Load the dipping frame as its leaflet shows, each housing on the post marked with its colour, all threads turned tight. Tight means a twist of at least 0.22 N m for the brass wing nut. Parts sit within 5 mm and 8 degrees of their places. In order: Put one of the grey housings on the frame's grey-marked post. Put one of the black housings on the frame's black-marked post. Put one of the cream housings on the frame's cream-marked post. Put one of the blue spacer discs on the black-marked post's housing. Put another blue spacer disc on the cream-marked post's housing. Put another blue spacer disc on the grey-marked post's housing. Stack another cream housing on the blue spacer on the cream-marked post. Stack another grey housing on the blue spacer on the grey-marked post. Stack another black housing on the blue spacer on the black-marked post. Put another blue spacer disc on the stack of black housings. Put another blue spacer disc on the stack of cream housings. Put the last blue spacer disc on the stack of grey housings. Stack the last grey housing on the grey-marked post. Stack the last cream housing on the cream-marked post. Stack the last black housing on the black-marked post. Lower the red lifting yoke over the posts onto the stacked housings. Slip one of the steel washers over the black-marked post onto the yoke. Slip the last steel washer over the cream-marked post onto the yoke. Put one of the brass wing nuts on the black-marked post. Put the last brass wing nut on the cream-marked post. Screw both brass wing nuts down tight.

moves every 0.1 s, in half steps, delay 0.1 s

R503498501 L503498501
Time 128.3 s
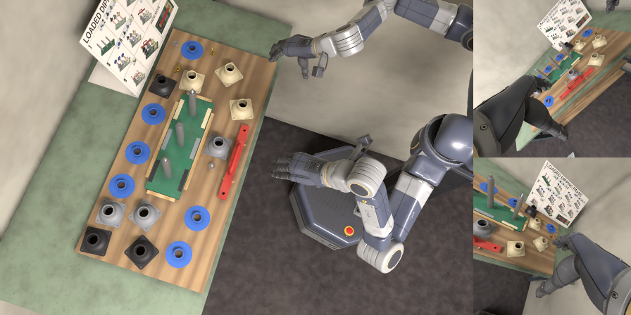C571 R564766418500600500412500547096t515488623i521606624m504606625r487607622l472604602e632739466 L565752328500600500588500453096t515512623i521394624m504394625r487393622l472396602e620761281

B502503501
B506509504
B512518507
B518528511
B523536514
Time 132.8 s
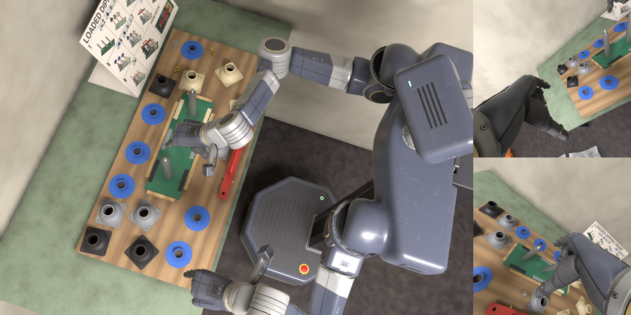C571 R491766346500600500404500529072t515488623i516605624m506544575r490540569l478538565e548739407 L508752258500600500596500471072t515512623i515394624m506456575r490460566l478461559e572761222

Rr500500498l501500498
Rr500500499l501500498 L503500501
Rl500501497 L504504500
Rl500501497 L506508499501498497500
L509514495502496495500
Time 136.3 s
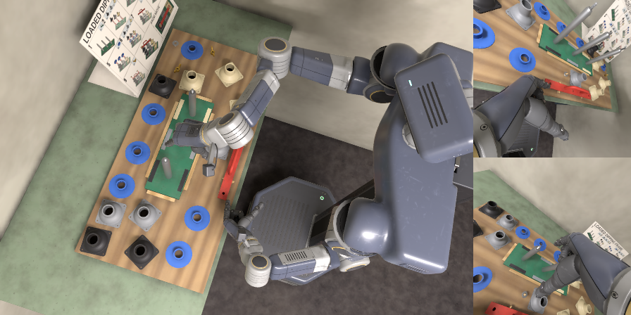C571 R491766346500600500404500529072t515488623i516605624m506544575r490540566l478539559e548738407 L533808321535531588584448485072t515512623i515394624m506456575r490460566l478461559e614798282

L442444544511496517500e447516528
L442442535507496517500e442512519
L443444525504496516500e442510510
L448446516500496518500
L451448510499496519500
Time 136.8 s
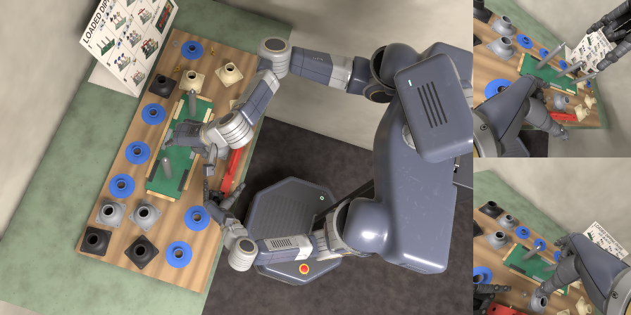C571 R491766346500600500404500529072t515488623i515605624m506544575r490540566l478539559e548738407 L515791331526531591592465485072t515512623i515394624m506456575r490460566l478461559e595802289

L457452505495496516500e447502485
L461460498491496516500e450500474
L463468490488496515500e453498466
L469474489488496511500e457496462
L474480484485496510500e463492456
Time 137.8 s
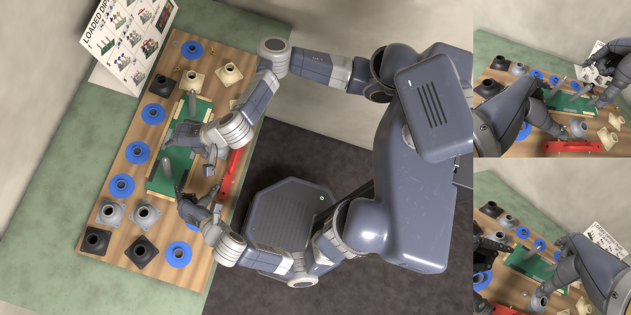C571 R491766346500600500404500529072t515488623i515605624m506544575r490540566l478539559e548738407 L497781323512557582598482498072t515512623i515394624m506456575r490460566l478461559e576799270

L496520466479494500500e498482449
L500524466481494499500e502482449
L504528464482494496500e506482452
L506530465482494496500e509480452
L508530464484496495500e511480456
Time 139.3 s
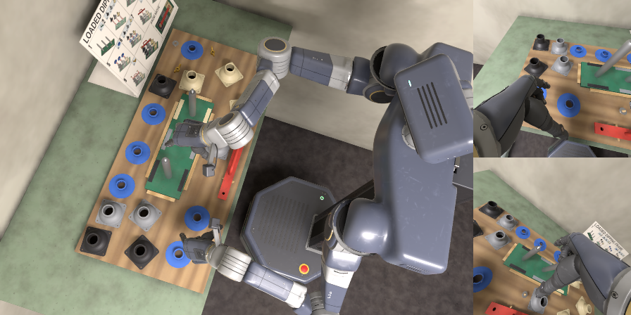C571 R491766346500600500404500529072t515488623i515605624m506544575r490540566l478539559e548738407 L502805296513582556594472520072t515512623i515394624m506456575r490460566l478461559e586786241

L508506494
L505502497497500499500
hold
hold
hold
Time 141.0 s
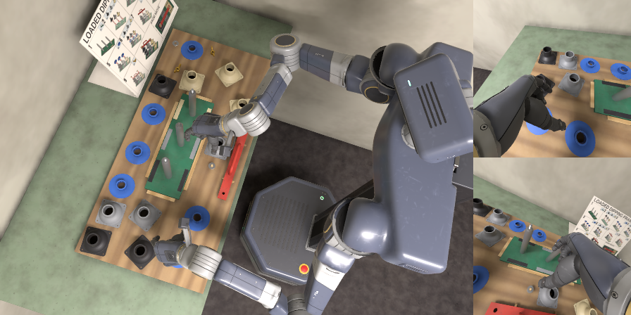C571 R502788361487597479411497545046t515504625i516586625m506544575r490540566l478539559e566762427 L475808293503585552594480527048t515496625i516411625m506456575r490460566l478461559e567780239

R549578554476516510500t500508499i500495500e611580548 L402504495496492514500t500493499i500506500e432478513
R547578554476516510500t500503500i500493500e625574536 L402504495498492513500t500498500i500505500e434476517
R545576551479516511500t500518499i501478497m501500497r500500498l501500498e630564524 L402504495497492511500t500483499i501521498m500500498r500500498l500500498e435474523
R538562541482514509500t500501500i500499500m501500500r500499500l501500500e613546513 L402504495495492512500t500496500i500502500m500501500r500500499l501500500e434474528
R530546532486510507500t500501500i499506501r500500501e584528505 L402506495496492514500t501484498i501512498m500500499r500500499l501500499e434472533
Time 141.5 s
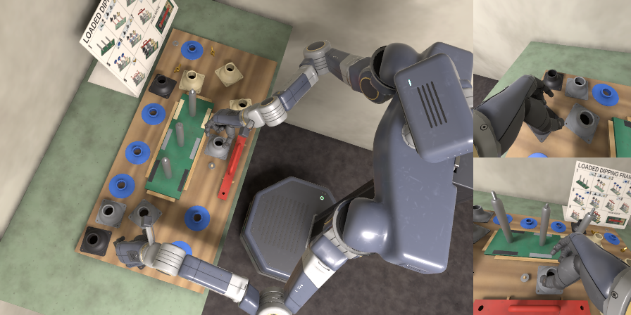C571 R513807373474589463418499557027t515515624i516570624m506544573r490540565l479539559e593779436 L449810292493587550594489533029t515485624i516428625m506456574r490460565l478461559e552775242

R517524518493506504500l500500501 L400506494498490513500t500504500i499490501m500500501r500500501l500500501e435470539
R506506506 L404504494497492511500l500500501e436468545
L420504495497494511500e445470542
L441502495497494508500
L470498495498496505500
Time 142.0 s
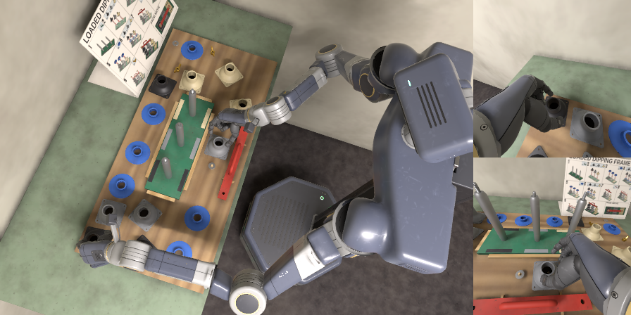C571 R515811375470587460420500560035t515512625i515581626m507544574r490540566l479539560e605783437 L424812291483587547592498538034t515487624i515419626m506456574r490460566l479461560e535766253

hold
hold
hold
hold
hold
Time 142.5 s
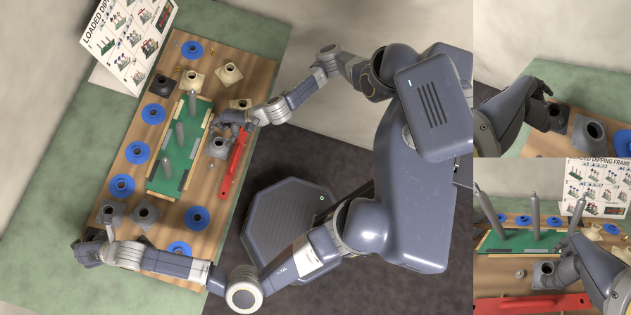C571 R515811375470587460420500560035t515512625i515581626m507544574r490540566l479539560e605783437 L421811290480586546592500539035t515487624i515419626m506456574r490460566l479461560e532765255

L502500499
R503500501 L502500499
hold
hold
R501520497t500505500i500496500
R500540496t500506500i500495500
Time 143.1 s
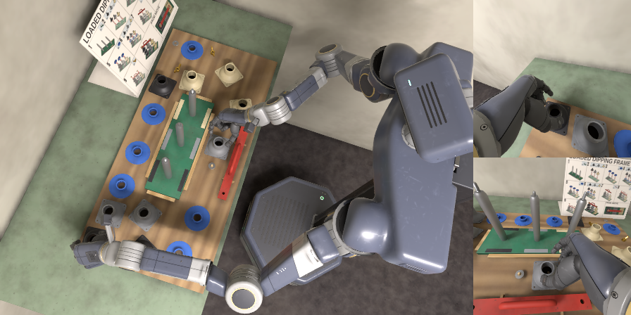C571 R515812375470587460420500560035t515512625i515581626m507544574r490540566l479539560e606783436 L421812290480586546592500539035t515487624i515419626m506456574r490460566l479461560e532765256

R501540497
R500532500t500504500i500494500
R502518499t500504500i500493500
R503504501t500504500i500493500
Rt499504500i500493500
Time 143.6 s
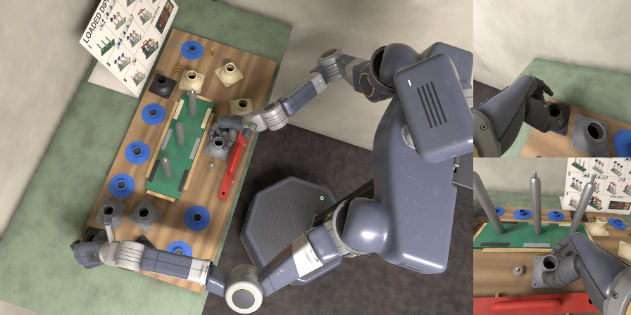C571 R514821375470587460420500560023t515520625i515572626m507544574r490540566l479539560e608785434 L421812290480586546592500539035t515487624i515419626m506456574r490460566l479461560e532765256

Rt499505500i500493500
Rt500503499i501494499
R503498501t501510498i502489497m500500498r500500498l500500498
R503488501t502517496i503483495m500500497r500500497l501500497
R503472501t502519496i502483495e486490507
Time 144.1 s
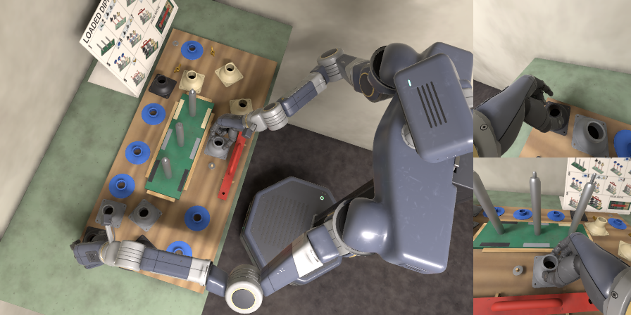C571 R514820375470587460420500560020t515520625i515568626m507544574r490540566l479539559e608785434 L421812290480586546592500539035t515487624i515419626m506456574r490460566l479461560e532765256

R497444499t502520495i502482494m500500497r500500497l501501497e474484511
R491418500m500500497r500500497e460480510
R487404500m500500497l500500498e447474510
R480400501t502519496i503482495m500500497r500500497l500500498e435468509
R476398501e429458508
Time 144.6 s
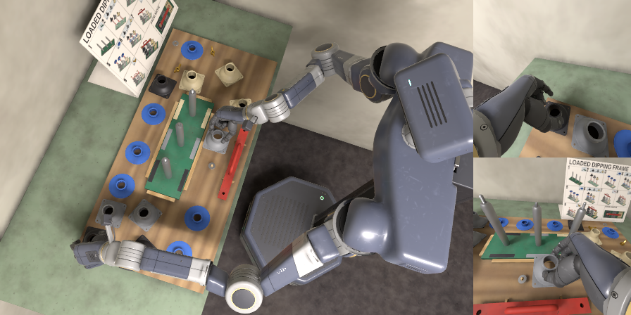C571 R512803375470587460420500560019t515522624i515567625m507544569r490540561l479540555e599781437 L421812290480586546592500539035t515487624i515419626m506456574r490460566l479461560e532764256

R473396501500502500500m500500497r500501497l500501498e426450505
R464402501e424444502
R451410501m500500497r500501498l500501498e428442497
R430426501e434444490
R417448501e441452483
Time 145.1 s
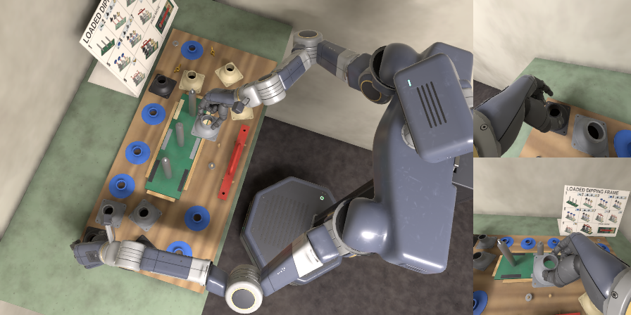C571 R500774375470587461420500561019t515522624i515568626m507544565r490541557l478541552e575763437 L421812290480586546592500539035t515487624i515419626m506456574r490460566l479461560e532764256

R418474503m500501498r499501499l500501499e454464481
R430492505
R462500504
Rr500501499
hold
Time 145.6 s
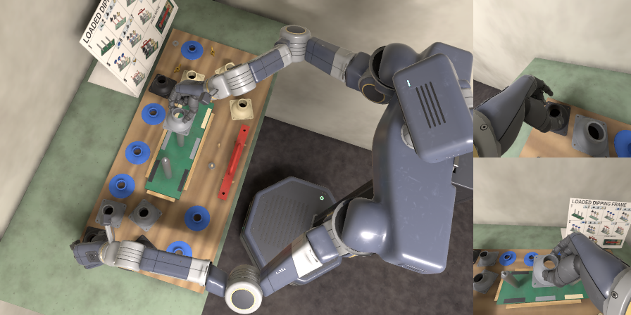C571 R482769375471587460420501560019t515522624i515568626m507545562r490542556l478542551e567758433 L421812290480586546592500539035t515487624i515419626m506456574r490460566l479461560e532765255

hold
hold
hold
hold
R504500503
hold
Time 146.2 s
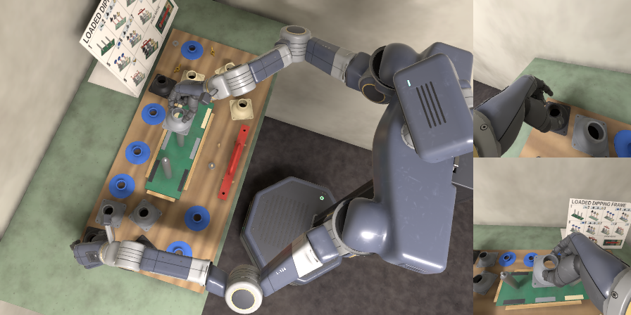C571 R483770375470587461421500561019t515522624i515568626m507545562r490543556l478542551e568758433 L421812290480586546592500539035t515487624i515419626m506456574r490460566l479461560e532765256

hold
hold
R504526498500502500500
R504556495499504498500
R504578498e521538493
R503590501e528540497
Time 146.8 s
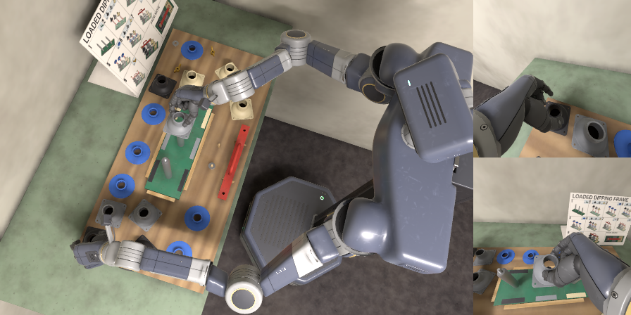C571 R483781375470587461422501562019t515522624i515568626m507545562r490543556l478542551e571764432 L421812290480586546592500539035t515487624i515419626m506456574r490460566l479461560e532765256

R504596503e530544493
R503596501e530544489
R503596501e527540488
R503592501e525536487
R504576500e520528487
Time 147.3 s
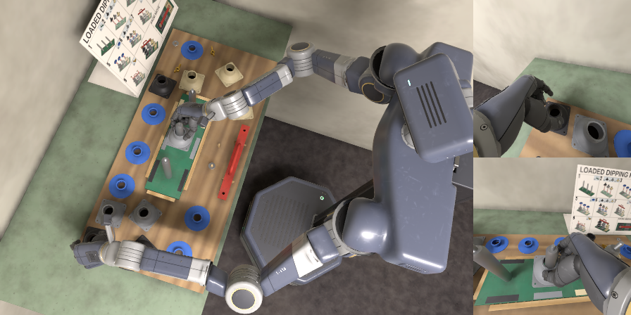C571 R483805375470587461422501562019t515522624i515568626m507545562r490543556l478542551e578773430 L421812290480586546592500539035t515487624i515419626m506456574r490460566l479461560e532765256

R504556500
R504536503
R503522501
hold
R503500501
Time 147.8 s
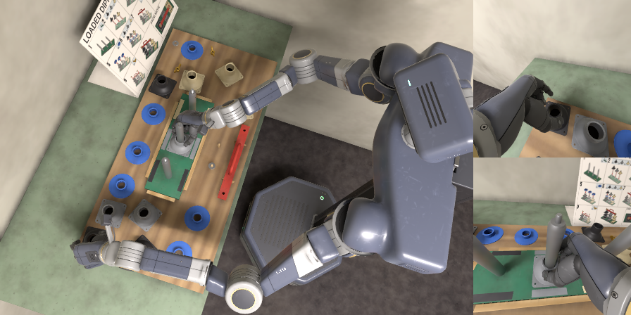C571 R483818375470587461422501562019t515522624i515568626m507545562r490543556l478542551e582779427 L421812290480586546592500539035t515487624i515419626m506456574r490460566l479461560e532765256

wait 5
R503496501
hold
hold
hold
Rt502510498i501490498 L504518498t500494500i500505500
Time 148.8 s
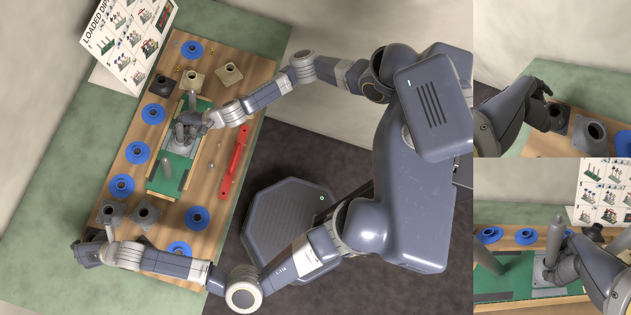C571 R483817375470587461422501562019t515522624i515568626m507545562r490543556l478542551e582779427 L421812290480586546592500539035t515487624i515419626m506456574r490460566l479461560e532765256

Rt500499500i500499500 L503536496
Rt500498500i500501500 L502538499t500494500i500505500
Rt499497500i500503500 L503528501t500496500i500506500
Rt500497500i501504500 L504514500t500501500i500506500
R504492500t500494500i501509500m500499503r500499502l500499501 Li500506500
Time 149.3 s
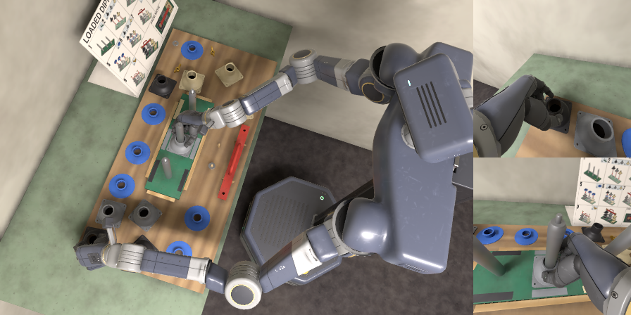C571 R483817375470587461422501562023t516519625i515570626m507545562r490543556l478542551e582779427 L421820290481586546592499539026t515481624i515425626m506456574r490460566l479461560e532767258

R504468500t500492500i500511500m500499506r500497503l501497503 L504498503i500506500
R504442503500502500500t499495500m499500507r500498506l500499504e483478511 Li500506500
R511420508500508500500m499500506r500499504l500499503e481472515 Lt500501500i500506500
R522408516500514500500m500500505r500500503l501499506e484476513 L503496501i500507500
R537412528500518500500m500499504r500500502e496482518 L503488501t500493499i500506498m500500499l500500499
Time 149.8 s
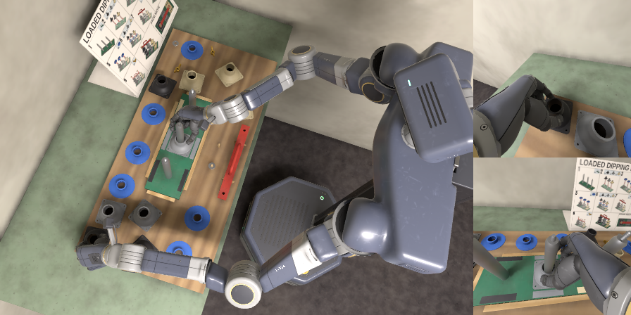C571 R484803376468587462424501565036t515512625i515582626m506544570r490540561l478540555e579774430 L421820290480586546592500539024t515484624i515434626m506456574r490460566l479461560e532767258

R550424539500518500500i500499500r500500502e509488522 L505474502t501485498i502511496m500500497r500500497l500500498
R563438551500518500500m500500502r500500502e525496525 L506446503t501478496i502515494l501500497
R571450558500520500500r500500502e535500527 L508424507t501480496m500500497r500500497
R576460562500520500500r500500502e544504527 L518410517498502501500i502516495m500500497r500500497l501499497
R577466564500518500500r500500502e549508524 L532408531500504500500i503517495m500500497r500500497
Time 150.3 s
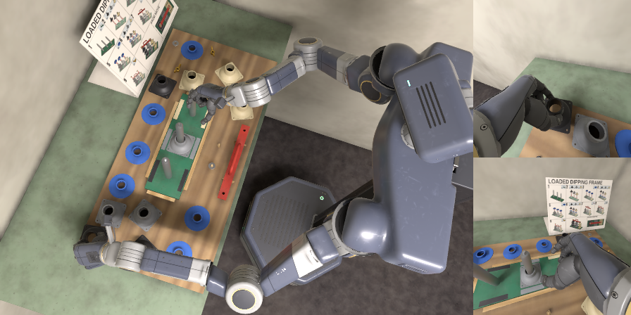C571 R497786387462587468436500577035t515512625i515581626m506544574r490540564l479539559e584773436 L421810290480586546592500539021t515481624i515435625m506456571r490460563l479461557e532765255

R572470568499520498500e551508523 L543414543m500500497r500500497l500500498
R568474573499520498500e552504522 L553426553500504500500m500500497r500500497l500500498
R560478579502518499500e557504522 L559436561
R550480587502518499500e559504518 L564444566499504498500m500500497r500499497l500499498
R540484592500520500500e558500515 L565446567
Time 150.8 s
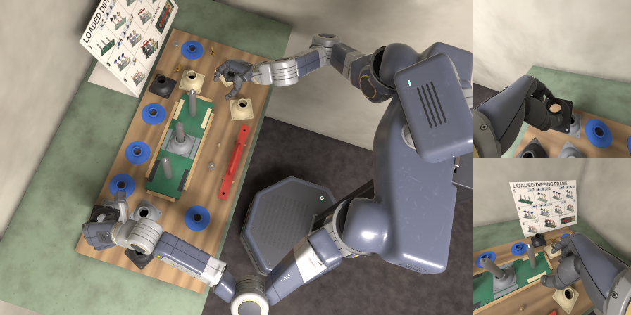C571 R517777409456587476452500588035t515512625i515581626m506544574r490540566l479539559e603775443 L435787304481587546593501537020t515481624i515435625m506456567r490460559l479460553e535762249

R530490595500520500500e555500514 L566448569502504499500m500500497l500499498
R520498598500518500500e549500511 L567452571502504499500e488488507
R513506597500518500500e543502504 L567454571500504500500m500499498r500499499l500499499e484486513
R511526589500520500500e544512493 L568460573500504500500e481488519
R511550576502520499500e542522480 L570466574501504497500e479490525
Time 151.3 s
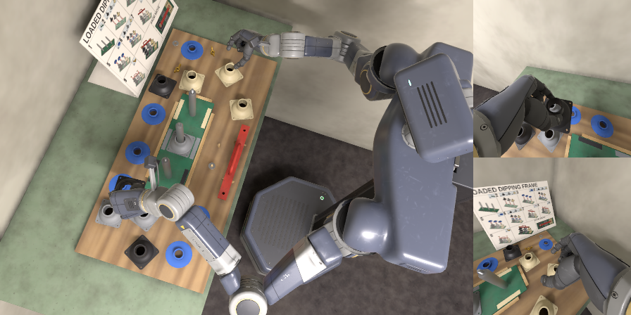C571 R523777436452586484469501595035t515512625i515581626m506544574r490540566l479539559e617777445 L453773323482586547594501534021t515481624i515435625m507456563r490459556l478459551e532759251

R508574554502520499500e537534467 L572476573499504498500r499498499e477492530
R506590533500520500500e532540458 L572484573500504500500e477496534
R503596514501518502500e525542453 L563494564500504500500e482500534
R503594501501518502500e515540451 L551500550e485500531
R502578495500516500500e508530460 L530502527
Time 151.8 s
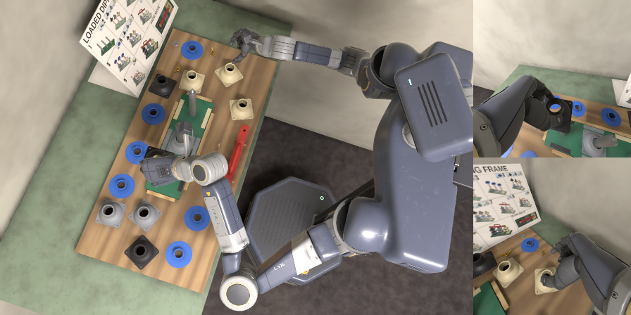C571 R524800447451587493487501599035t515512625i515581626m506544574r490540566l479539559e626787433 L471769343484587547595501531021t515481624i515435625m506455562r490457556l478458551e527758259

R502558495500512500500e503520471 L509500509502502499500
R503530496
hold
hold
L504498498
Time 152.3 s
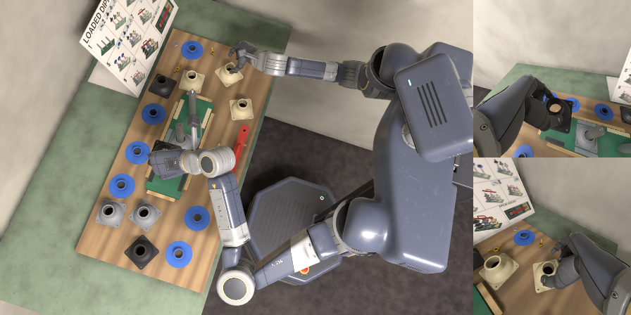C571 R524811447450587496494501600035t515512625i515581626m506544574r490540566l479539559e626790429 L474769345485586548595500531021t515481624i515435625m506455562r490457556l478458551e526759260

L504502498
L501526497499504498500
R502500499 L499554494498508496500
L499576494499506498500e529538487
L501590497e533542489
L502596499e536546495
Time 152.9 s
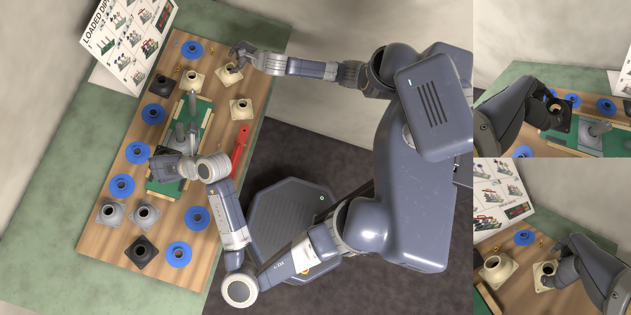C571 R524811447450587496494501600035t515512625i515581626m506544574r490540566l479539559e626790429 L473781344488587548596498527021t515481624i515435625m506455562r490457556l478458551e531764258

L504596498e536544499
L504594498e534540500
L502592499e533538503
R502498499 L502576499e526530507
L504556498e519520506
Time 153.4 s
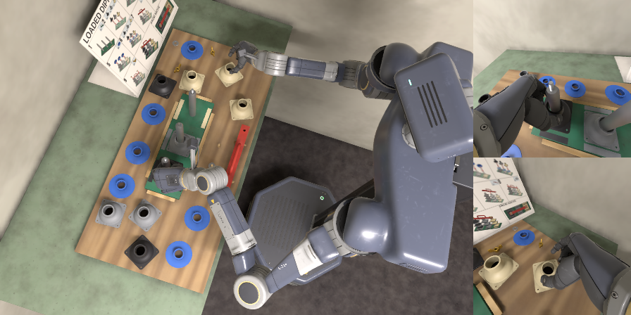C571 R524811447450587496494501600035t515512625i515581626m506544574r490540566l479539559e626790429 L473808344488587548596499527021t515481624i515435625m506455562r490457556l478458551e540776257

L504536498
L502520499
L502508499
L502502499
hold
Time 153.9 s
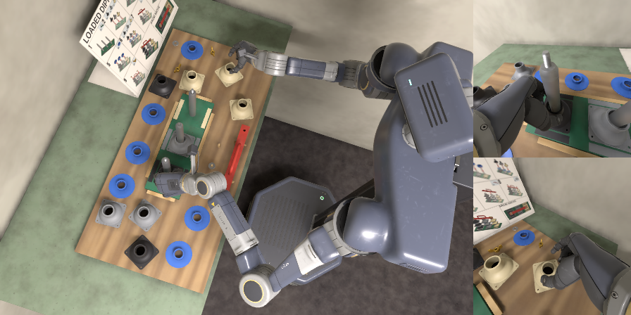C571 R524811447450587496494501600035t515512625i515581626m506544574r490540566l479539559e626790429 L473817344488587548596499527021t515481624i515435625m506455562r490457556l478458551e544780258

hold
R502520499t501504500i500496500 Lt501486498i501513497
R502540499t501505500 Lt500495499i500504499
R502540499i500495500 Lt500501500i500499500
R502530499t500504500i500494500e505504493 Lt500502500i501498500
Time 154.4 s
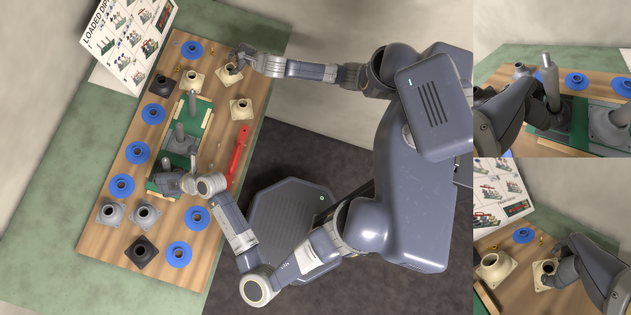C571 R524815447450587496494501600031t515515625i515578626m506544574r490540566l479539559e627791427 L473817344488587548596499527022t515481624i515434626m507455562r490457556l478458551e544780258

R502516499t500504500i500493500e502502499 L502498499t500503500i500497500
Rt500504500i500493499e498500501 L502492499500502500500t500504500i500496500
Rt500505500i500492500 L504474495500510500500t500509500i500487500m500501505r500502504l500502504
Rt500505500i500493500 L509458486500516500500t500505500m500501506l500501503
Rt500503499i500497499 L518464475500526500500t500501500m500499507r500502507l501502506e504472452
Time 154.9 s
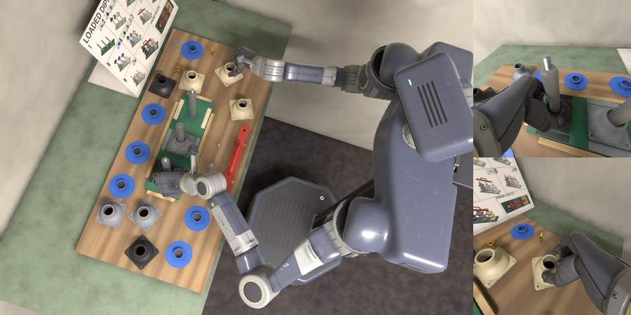C571 R524820447450587496494501600022t515520625i515569626m506544574r490540566l479539559e628792426 L474815344490587548597499524031t515487624i515427626m507456563r490457556l478459552e543779257

Rt500510498i501491497m500500498r500501498l500501499 L526480464501534502500m500500506r500500504l501500503e517468437
R503486496t501516496i502485495m500500497r500500497l500500497 L529492456501538502500m500500505r500500502l500500503
R502470499t501518496i502484495m500500497l501500497 L532500454500538500500m500501504r500500502l500500502
R502444499t501519496i502483495m500500497r500500497l501500497 L533508455502538499500
R502420499502496499500t501518496m500500497r500500497l501501497e481478537 L531512456502540499500r500500502
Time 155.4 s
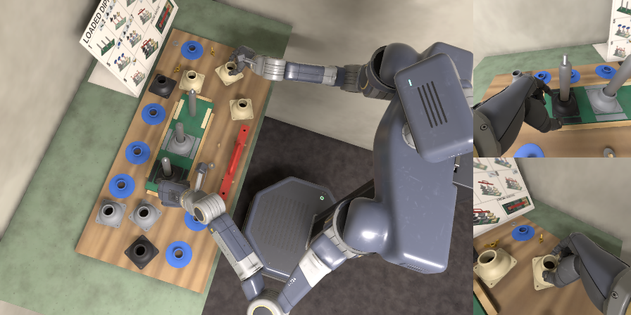C571 R524817447450587496494501600019t515521624i515568625m507544572r490540563l479539557e628791426 L481810334504587549600500493036t515488624i515419626m507456573r490459563l478460557e548770241

R499406498500486500500m500500497e481466551 L529512457500538500500r500500502l501500501
R496400497500478500500m500500497r500500497l500500498e482462552 L529514457500538500500
R491400487500476500500m500500497l500500498e472458553 L530514459500538500500
R482404475500476500500e460454553 L529512457500538500500r500501501
R470414460500474500500m500500497r500501498l500501498e447452546 L532514458502538499500
